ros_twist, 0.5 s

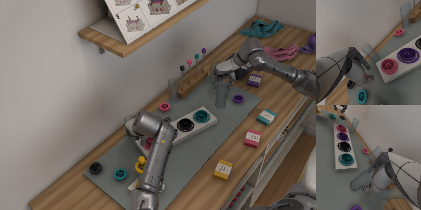R 606 -283 143, 0 0 -100, 87 50 0, 29, tips 13 17 134, 16 78 135, 7 47 79, -11 44 70. L 699 182 136, 0 0 -100, -96 28 0, 9, tips 16 -33 134, 17 -68 136, 7 -47 81, -11 -44 71. Base. Camera 92 701 1084, 50 -52 -69, -76 -64 -6

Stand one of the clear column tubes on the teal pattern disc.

right_twist: {linear: {x: 0.001, y: 0.001, z: 0.072}, angular: {x: 0.00, y: 0.00, z: 0.00}}
right_gripper: {position: 0.014}
right_thumb: {thumb_x: 0.002, thumb_y: 0.010, thumb_z: -0.003}
right_index: {index_x: 0.002, index_y: -0.010, index_z: -0.001}
right_middle: {middle_x: 0.000, middle_y: 0.000, middle_z: -0.010}
right_ring: {ring_x: 0.000, ring_y: 0.001, ring_z: -0.009}
left_twist: {linear: {x: 0.000, y: 0.000, z: 0.000}, angular: {x: 0.00, y: 0.00, z: 0.00}}
left_gripper: {position: 0.009}
left_thumb: {thumb_x: 0.000, thumb_y: 0.000, thumb_z: 0.000}
left_index: {index_x: 0.000, index_y: 0.000, index_z: 0.000}
left_middle: {middle_x: 0.000, middle_y: 0.000, middle_z: 0.000}
left_ring: {ring_x: 0.000, ring_y: 0.000, ring_z: 0.000}
cmd_vel: {linear: {x: 0.000, y: 0.000}, angular: {z: 0.000}}
